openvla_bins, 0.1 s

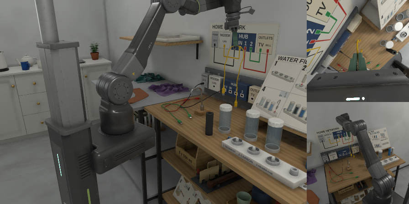R 423 -301 1265, 18 93 30, -31 35 -88, 3. Base. Camera 1344, -3 -94 -33

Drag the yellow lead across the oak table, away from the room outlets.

123 123 132 131 142 127 0 128 128 128
